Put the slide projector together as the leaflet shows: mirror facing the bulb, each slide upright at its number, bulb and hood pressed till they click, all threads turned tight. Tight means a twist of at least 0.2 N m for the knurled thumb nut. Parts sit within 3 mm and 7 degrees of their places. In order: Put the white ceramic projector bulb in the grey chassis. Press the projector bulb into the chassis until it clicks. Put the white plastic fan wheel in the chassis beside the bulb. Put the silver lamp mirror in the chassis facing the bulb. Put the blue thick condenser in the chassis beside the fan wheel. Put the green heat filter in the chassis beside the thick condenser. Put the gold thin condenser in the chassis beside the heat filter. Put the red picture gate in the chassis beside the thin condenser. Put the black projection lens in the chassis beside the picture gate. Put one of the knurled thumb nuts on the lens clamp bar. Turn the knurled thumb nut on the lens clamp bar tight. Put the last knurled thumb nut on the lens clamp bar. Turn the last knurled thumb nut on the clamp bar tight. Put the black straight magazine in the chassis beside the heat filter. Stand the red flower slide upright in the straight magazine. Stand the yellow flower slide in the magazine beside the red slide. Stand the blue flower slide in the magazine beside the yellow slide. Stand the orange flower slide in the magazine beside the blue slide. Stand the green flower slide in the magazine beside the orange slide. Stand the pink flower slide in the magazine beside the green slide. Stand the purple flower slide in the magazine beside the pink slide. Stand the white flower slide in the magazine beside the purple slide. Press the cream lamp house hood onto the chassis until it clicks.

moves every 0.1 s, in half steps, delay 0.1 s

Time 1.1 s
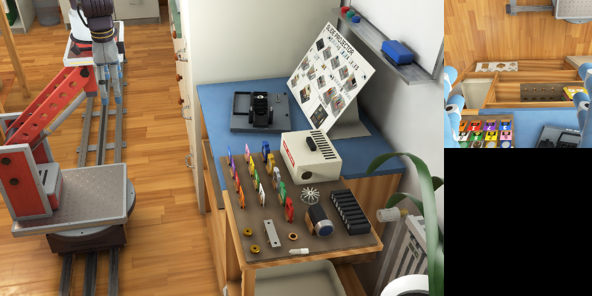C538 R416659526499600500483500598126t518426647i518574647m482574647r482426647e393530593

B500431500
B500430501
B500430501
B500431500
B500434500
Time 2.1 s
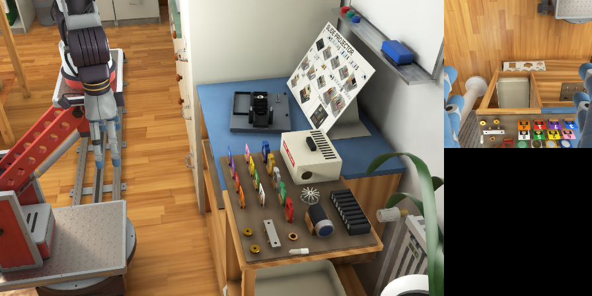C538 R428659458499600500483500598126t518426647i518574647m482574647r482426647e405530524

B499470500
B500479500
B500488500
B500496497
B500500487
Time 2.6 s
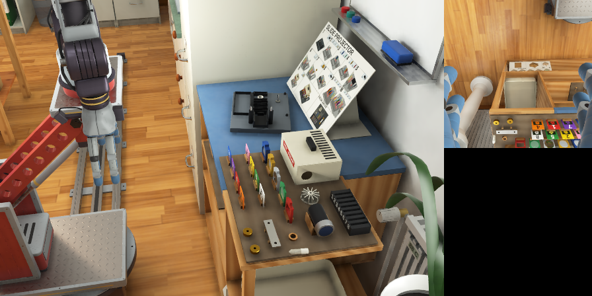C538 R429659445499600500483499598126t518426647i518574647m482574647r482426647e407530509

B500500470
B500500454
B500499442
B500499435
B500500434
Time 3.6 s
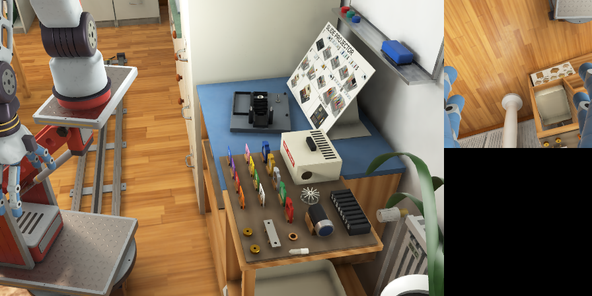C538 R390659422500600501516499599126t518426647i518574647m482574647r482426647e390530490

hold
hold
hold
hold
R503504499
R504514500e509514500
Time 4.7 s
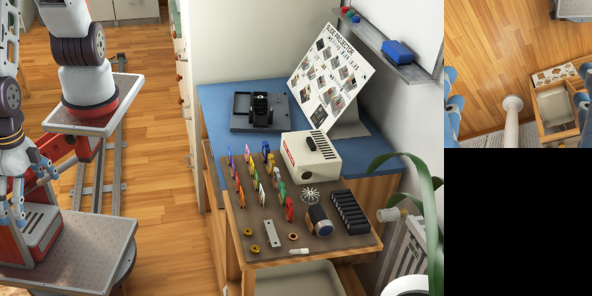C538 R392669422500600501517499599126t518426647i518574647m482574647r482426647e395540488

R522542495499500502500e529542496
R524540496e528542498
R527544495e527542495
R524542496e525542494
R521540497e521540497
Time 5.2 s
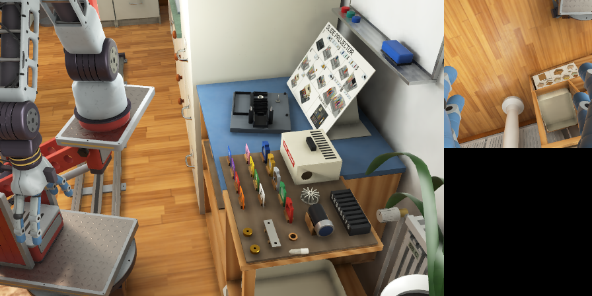C538 R397679421499600500517500599126t518426647i518574647m482574647r482426647e401550487

R520538496e521540497
R520538496e521540499
R519540498e519542498
R516536499e518540500
R510526498e515536505
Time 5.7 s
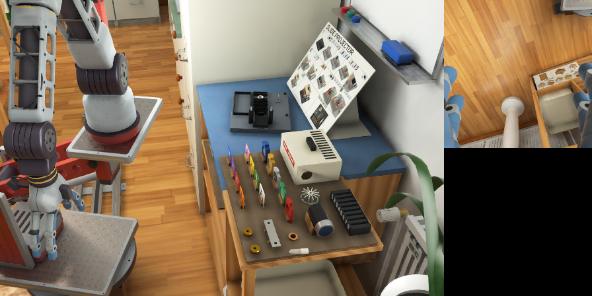C538 R403690420499600500517500599126t518426647i518574647m482574647r482426647e407561486

R505512498
hold
hold
hold
hold
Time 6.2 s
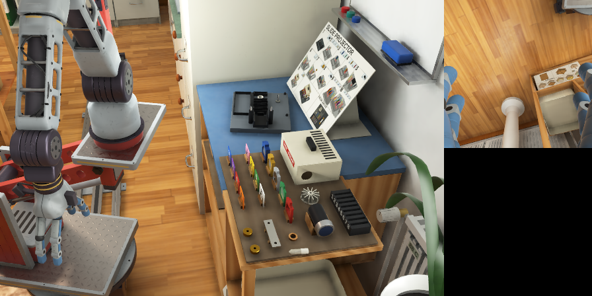C538 R404694420499600500517500599126t518426647i518574647m482574647r482426647e409565487

hold
R500500500 E513501
E539503
E573506
E605509
E628511
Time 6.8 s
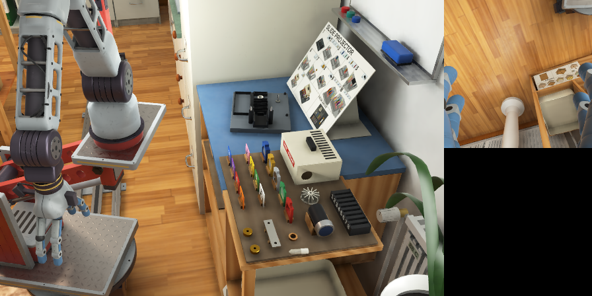C538 R404694420499600500517500599126t518426647i518574647m482574647r482426647e409565487

E638512
E633512
E614510
E582507
hold
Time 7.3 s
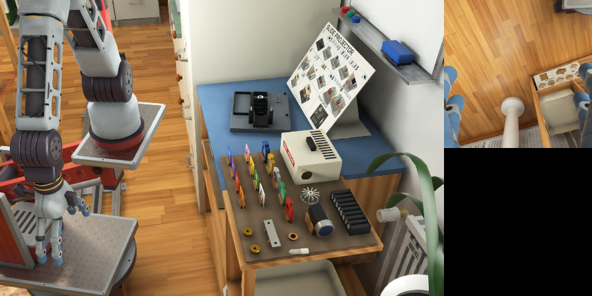C538 R404694420499600500517500599126t518426647i518574647m482574647r482426647e409565487

hold
hold
hold
hold
hold
hold
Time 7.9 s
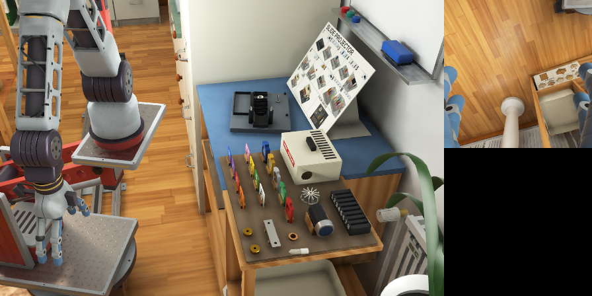C538 R404694420499600500517500599126t518426647i518574647m482574647r482426647e409565487

R532496509500498500500t500503500i500498500m500498500r500502500
R566494520500494500500t500506500i500494500m500494500r500506500
R596490530500490500500t500509500i500491500m500491500r500509500
R610488534500486500500t500510500i500490500m500490500r500510500
R621486536500486498500t500509500i500491500m500491500r500509500
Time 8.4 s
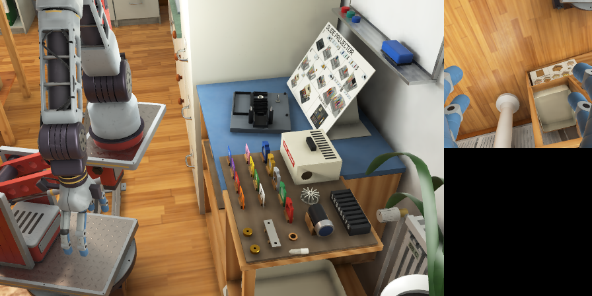C538 R420692424498600500511500599116t518434647i518566647m482566647r482434647e414563490

R623486536502486498500t500501501i500494501m500494501r500506501
R625486537502486498500t500513502i500476502m500476502r500524502
R625488537502486498500t500496499i500499499m500499499r500501499
R625486537500486498500t500498498i500503498m500503498r500497498
R625486535500486498500t500497499i500506499m500506499r500495499
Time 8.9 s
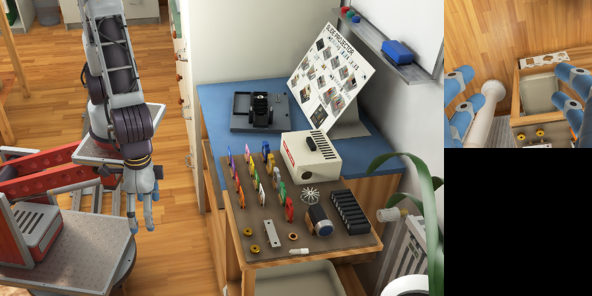C538 R456688435499600500497500600098t518440647i518553647m482553647r482447647e429561498

R621486536502486498500t500502499i500505499m500505499r500495499
R616488533502488498500t500502500
R600490529502490498500
R579492524502492498500i500501500m500501500
R545496513502494498500
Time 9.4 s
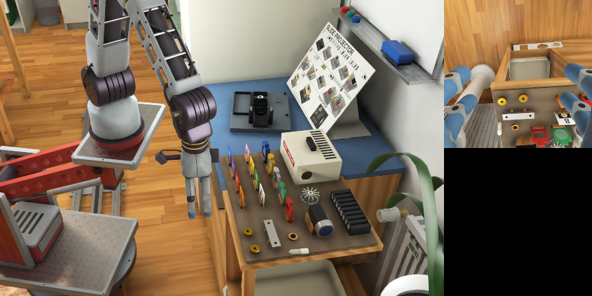C538 R483685443499600500487500599100t518442647i518558647m482558647r482442647e438563501

hold
R500500498500500498500
hold
R502500500500504500500t500503500i500499500m500499500r500502500
R514500498500520502500t500506500i500495500m500495500r500506500
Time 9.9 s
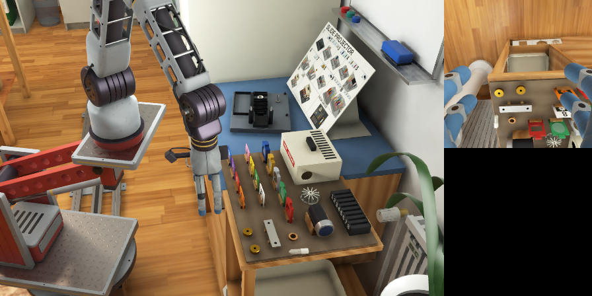C538 R486685444500600500485500599101t518442647i518558647m482558647r482442646e440563501

R526502496501540504500t500509500i500492500m500492500r500509500
R543512491501566506500t500510500i500489500m500489500r500511500
R557520489501586508500i500489500m500489500r500511500
R565526490503598510500t500505500i500488500m500488500r500511500
R565526488505602507500t500504500i500488500m500488500r500511500
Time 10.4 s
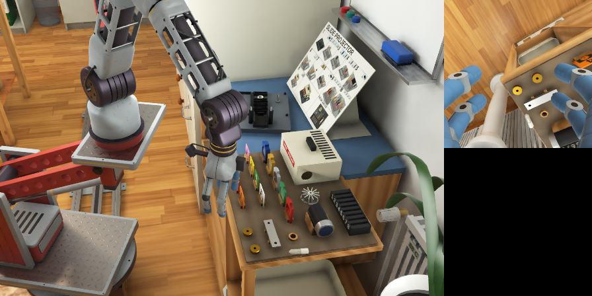C538 R499688442494600503549500587074t518454647i518544647m482544647r482457646e451569495

R567528488507602507500t500505500i500488500m500488500r500512500
R565526488509604505500t500507500i500489500m500489500r500512500
R565526488510604502500t500508500i500489500m500489500r500512500
R563526486510602502500t500510500i500488500m500488500r500512500
R565528486510602500500t500510500i500489500m500489500r500506500
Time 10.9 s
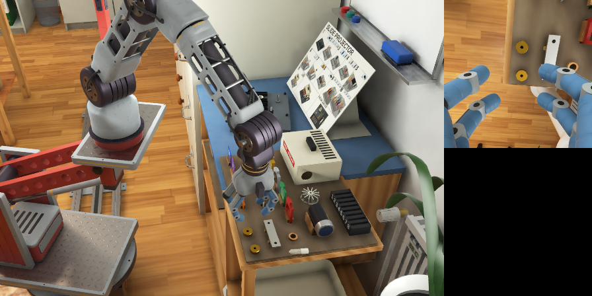C538 R516695438498599515599500510046t518465647i518527647m482527647r482474647e463581485

R563526488510604498500t500511500i500495500m500495500r500505500
R563524488509604495500t500511500i500496500m500496500r500504500
R563526488509602493500t500504499i500493498m500493498r500506498
R561526489509602493500t500513495i500477491m500477491r500523491
R561526491507602491500t500502500i500501500m500501500r500500501
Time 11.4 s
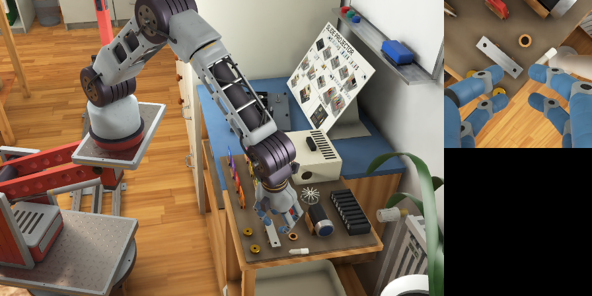C538 R532702436516597517573500431024t518478646i518517646m482517646r482482645e467587481

R559530491505600491500t500506499i500495499m500495499r500506499
R555536492503590491500t500497502i500512504m500512504r500489504
R538544494501562494500t500498501
R518542499499534496500
R506528501497514496500t500499501
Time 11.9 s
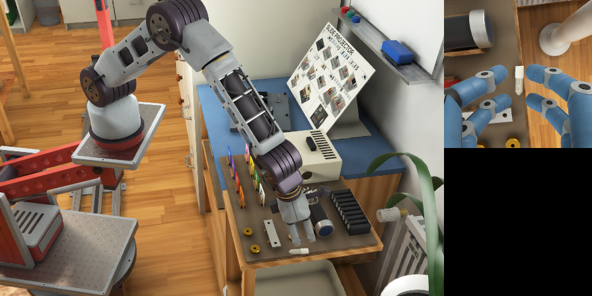C538 R546712433530595503506501400021t518481646i518518646m482518646r482483646e473592481

R502510500498504498500
hold
hold
R500516500500498500500
R500532502
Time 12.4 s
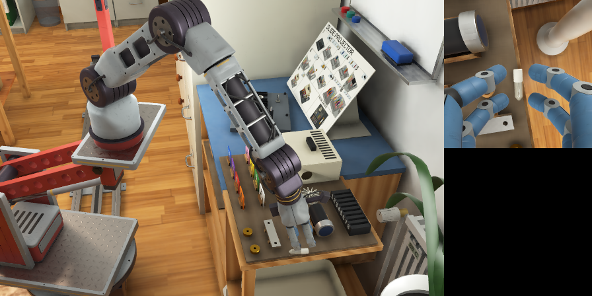C538 R547714433531595501503500400023t518480647i518519646m482519646r482481646e474593481

R500540500500498500500
R500538500
R500532500
R500524500
R500514500
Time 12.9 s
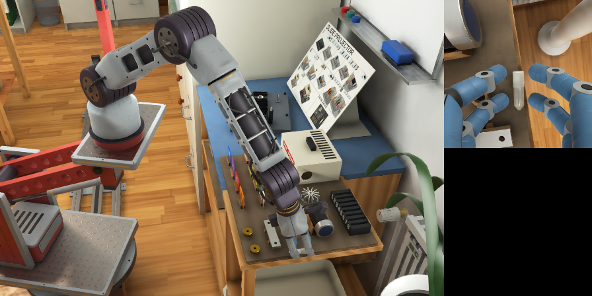C538 R547724433531595501504500400023t518480647i518519646m482519646r482481646e477598479

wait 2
Rt500502500i500499500m500499500r500500501
Rt500505500i500496501m500496501r500503501
Rt500505500r500504501
Rt500505500i500495500m500495500
Rt500505500i500494500m500494500r500505500
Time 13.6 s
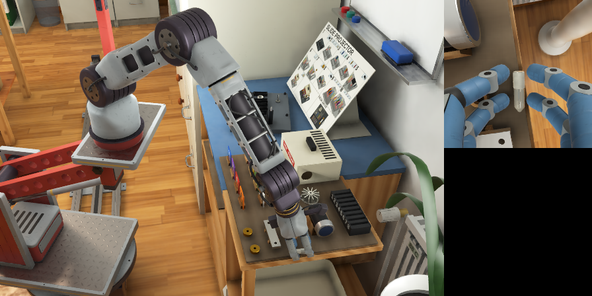C538 R547724433531595501504500400017t518485647i518517647m482517647r482482647e477599478

Rt500505500i500494500m500494500r500506500
Rt500505500i500494500m500494500
Rt500505500i500494500m500494500r500506500
Rt500505500i500494499m500494499r500507499
Rm500499499r500505499
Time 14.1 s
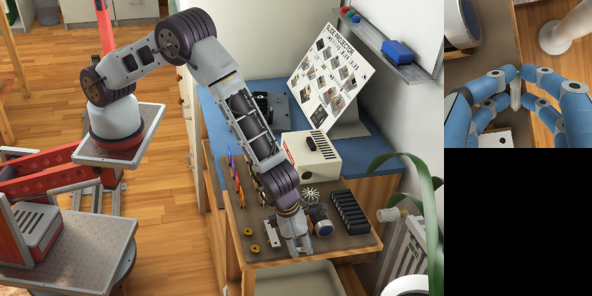C538 R547724434530595502504501400001t518492647i518509647m482509647r482483648e477599478

Rt500503498i500495497m500494497r500508497
Ri500495497
Rt500504498i500494497m500492497r500510497
Ri500494498m500493498
hold
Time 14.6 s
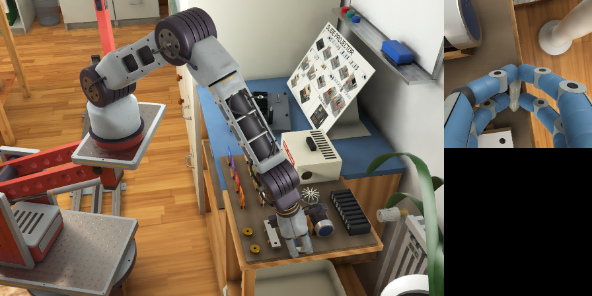C538 R547724434530595502504501400000t518494646i518506646m482507646r482483647e477599478

R500502498
R500480498t500503499i500495498m500495498r500509498
R502456498
R502434500
R500430502
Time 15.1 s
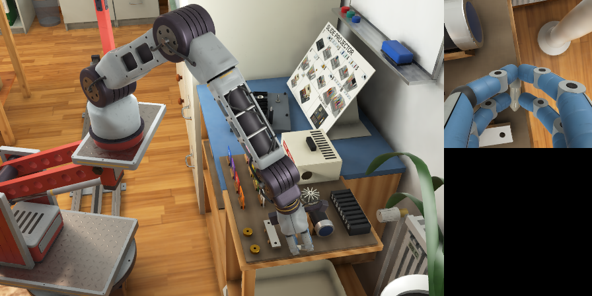C538 R547720433531595501504500400000t518494647i518506647m482508647r482484648e476596479

R499424506500496500500
R501426518500492500500t500503499
R504438554499478504500i500496499m500494498r500507498
R506458592499462508500
R506480620500450510500
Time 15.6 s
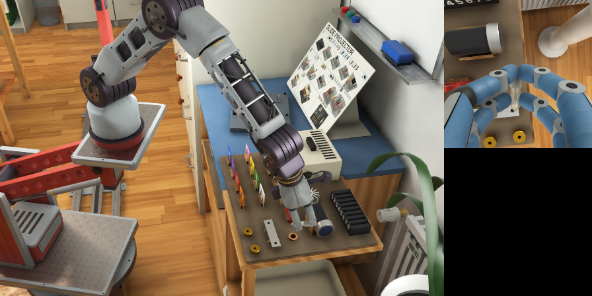C538 R547701439530595503512499401000t518494647i518507647m482508647r482484648e470586487

R506494631498444510500
R507500637496442511500
R507498637495442509500
R507498637495442509500
R507500637493442509500
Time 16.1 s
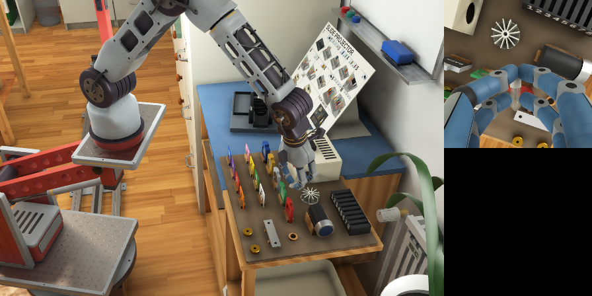C538 R548698474517598511558499419000t518494647i518507647m482508648r482485648e473579503

R507500637493442507500
R505500637493442505500
R505498637493444505500
R507500637491444505500
R505500637490442503500
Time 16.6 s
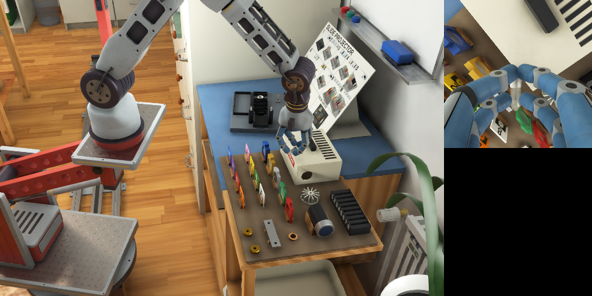C538 R550698514503600509594500465000t518494647i518507647m482508648r482485648e477576526

R505500637490444502500t500502499i500496498
R504502629492448501500
R503510613494454501500
R503524574496468499500
R502534536498484498500
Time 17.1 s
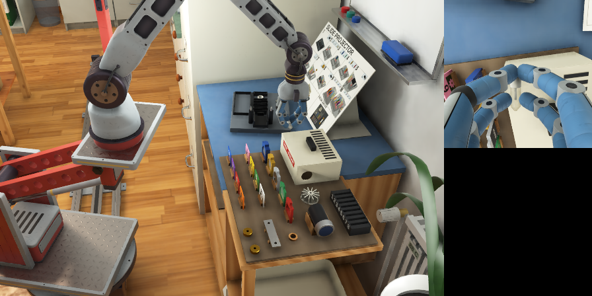C538 R551699545500600501600500510000t518494647i518507647m482508648r482485648e478576540

R502524510
R500508502
hold
hold
R504512497
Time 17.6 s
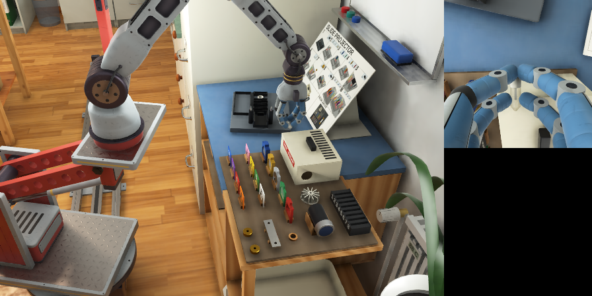C538 R551704550500600500599500517000t518494647i518507647m482508648r482485648e481578543

R506524497500498500500
R506530499
R502528500
R500530500
R500526498
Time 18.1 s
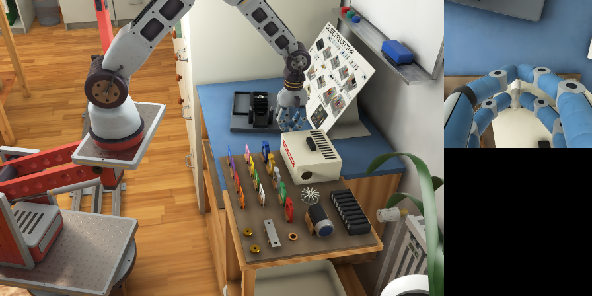C538 R552711549500600500598500518000t518494647i518507647m482509648r482485648e485582544

R500516498
hold
hold
R500500500
R500498502
R498486512
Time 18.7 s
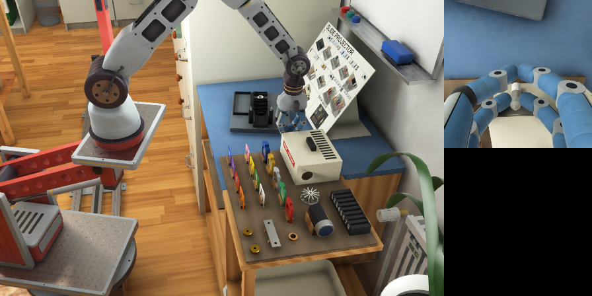C538 R552713549500600500598500517000t518494647i518507647m482509648r482485648e486583544

R495468523
R497448519
R498434510
R493428523
R487432549498498500500
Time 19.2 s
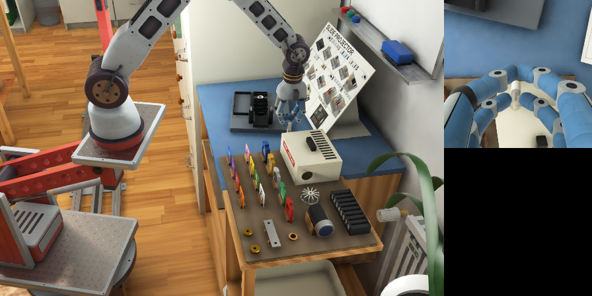C538 R552703553500600500598500517000t518494647i518507647m482509648r482485648e480578545

R477456585494496501500t500502499
R467484616492494499500
R463500631492494499500i500497499
R463504631492494499500
R464506633492494499500
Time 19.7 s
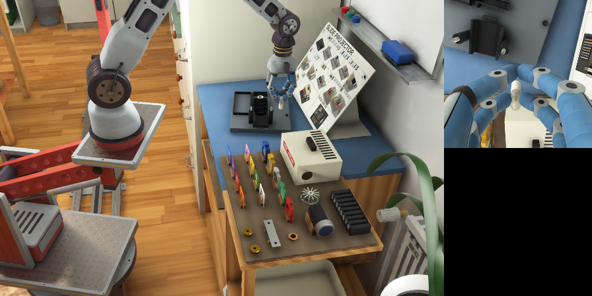C538 R544693580501600494598500522000t518494647i518507647m482509648r482485648e472574561

R462504633494494499500
R462502633493494497500
R463508627493494497500
R470530608494494499500
R478552578496496501500
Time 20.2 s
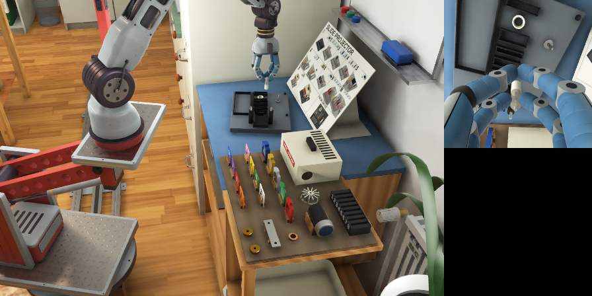C538 R535694612504599487596500527000t518494647i518507647m482509648r482485648e469578576

R489566544
R496564517
R500550502
R500530498
R500520498
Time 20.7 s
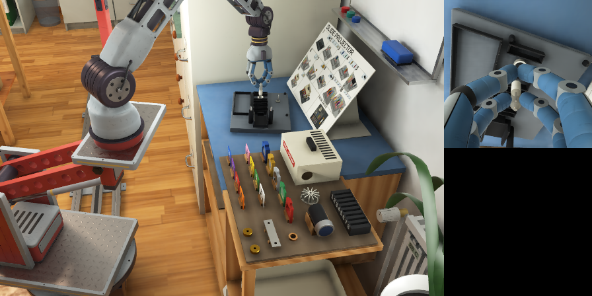C538 R533709623504599485596500528000t518494647i518507647m482509648r482485648e473588587

R500514500
R500508500
hold
hold
hold
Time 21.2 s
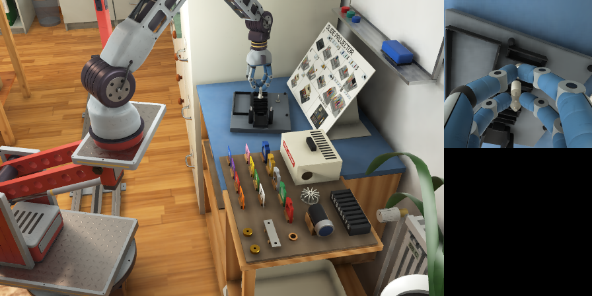C538 R533712623504599485596500528000t518494647i518507647m482509648r482485648e474589587

R502504510504500497500
R501508520505500495500
R501512518506500497500
R502514510504500497500
R502514502i500496498
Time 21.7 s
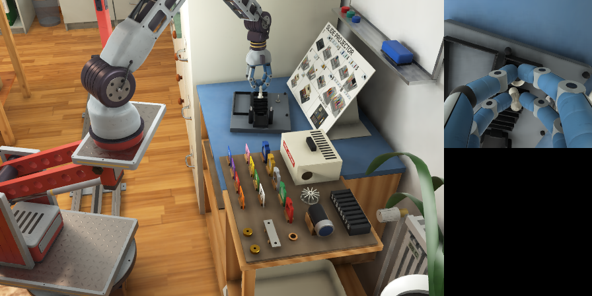C538 R533714626506599488596497528000t518494647i518507647m482508648r482485647e474590588

R500514500t500503499
Ri500495498
hold
Ri500496498
hold
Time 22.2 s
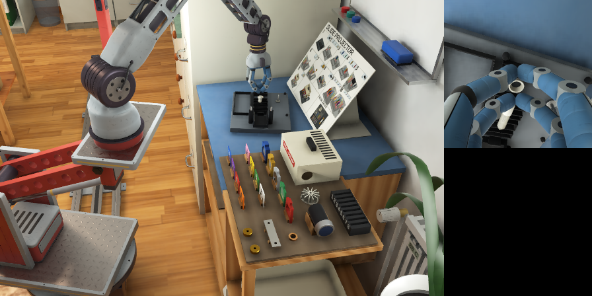C538 R533716627507599489596496528000t518494647i518506647m482504646r482490646e474591589

hold
R500496500
R501480496504502501500t500501499i500498499m500500499r500501500
R502464488510508502500t500494500i500505500m500507501r500496500
R505460469523522507500t500488500i500511500m500514501r500492500
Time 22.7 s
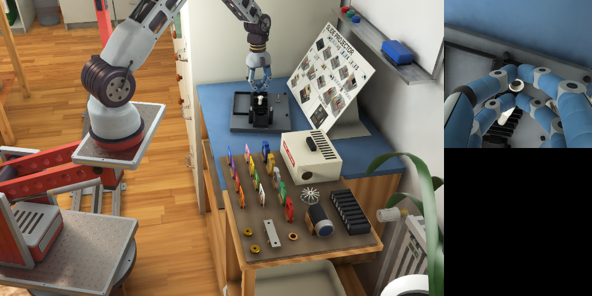C538 R533713626506599491596496527000t518493647i518507647m482504646r482489646e473588586

R509464452538532510500t500487500i500513500m500514501r500491500
R511470442544538509500t500492500i500509500m500510500
R510480444543538505500
R507498456533528503500
R506514471520518501500
